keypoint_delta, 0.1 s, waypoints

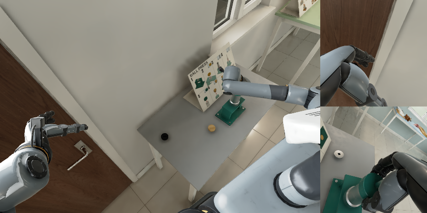R 363 871 687, -1 100 -1, 93 2 36, 50, tips 17 13 124, 27 80 125, 6 80 125, -13 41 59. L -308 421 259, 29 66 69, 94 -5 -35, 96, tips 17 13 122, 29 -106 123, 6 -107 125, -18 -107 121. Camera 1102, -8 82 57, 99 10 0

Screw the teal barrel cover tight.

R500499499512501520492499483t501520497i499490499m500489498r500501498 L501500499499500501498498501t500500500i500500500m500500500
